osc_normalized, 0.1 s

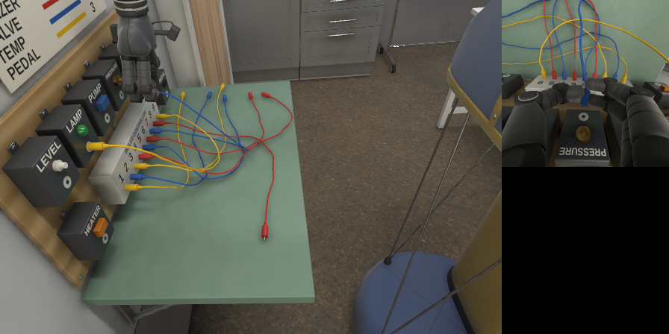R 829 -123 1051, 13 1 -99, -2 100 1, 2, tips 0 -13 159, 15 9 160, -15 14 161. Base. Camera 534 523 1410, 10 -73 -67, -99 -4 -9

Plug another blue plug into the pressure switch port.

[0.034, 0.004, 0.006, 0.000, 0.000, 0.028, 1.00, 0.000, 0.000, 0.000, 0.000, 0.000, 0.000, 0.000, 0.000, 0.000, 0.000, 0.000, 0.000]
